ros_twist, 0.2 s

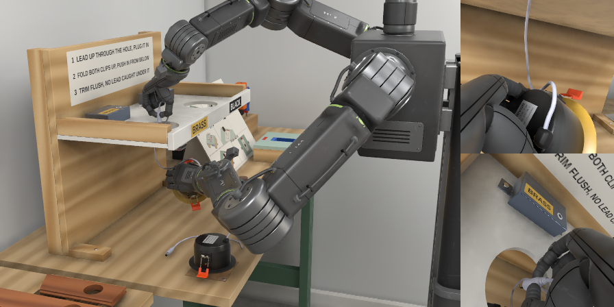R 560 73 308, -4 -11 -99, 94 -33 0, 2, tips 15 28 89, 16 47 92, 5 38 53, -8 35 47, -19 35 43. L 511 11 143, 22 -81 -54, -96 -9 -27, 77, tips 12 3 104, 18 -89 104, 3 -83 106, -10 -83 102, -23 -83 88. Base. Camera 1 1207 588, 31 -91 -28, -95 -32 -1

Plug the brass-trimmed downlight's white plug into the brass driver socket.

right_twist: {linear: {x: 0.050, y: -0.018, z: 0.213}, angular: {x: 0.00, y: -0.01, z: 0.37}}
right_gripper: {position: 0.001}
right_thumb: {thumb_x: 0.000, thumb_y: 0.000, thumb_z: 0.000}
right_index: {index_x: 0.000, index_y: 0.000, index_z: 0.000}
right_middle: {middle_x: 0.000, middle_y: 0.000, middle_z: 0.000}
right_ring: {ring_x: 0.000, ring_y: 0.000, ring_z: 0.000}
right_little: {little_x: 0.000, little_y: 0.000, little_z: 0.000}
left_twist: {linear: {x: 0.017, y: 0.034, z: 0.065}, angular: {x: -0.82, y: -0.03, z: 0.35}}
left_gripper: {position: 0.062}
left_thumb: {thumb_x: 0.000, thumb_y: 0.000, thumb_z: 0.000}
left_index: {index_x: 0.000, index_y: 0.000, index_z: 0.000}
left_middle: {middle_x: 0.000, middle_y: 0.000, middle_z: 0.000}
left_ring: {ring_x: 0.000, ring_y: 0.000, ring_z: 0.000}
left_little: {little_x: 0.000, little_y: 0.000, little_z: 0.000}
cmd_vel: {linear: {x: 0.000, y: 0.000}, angular: {z: 0.00}}
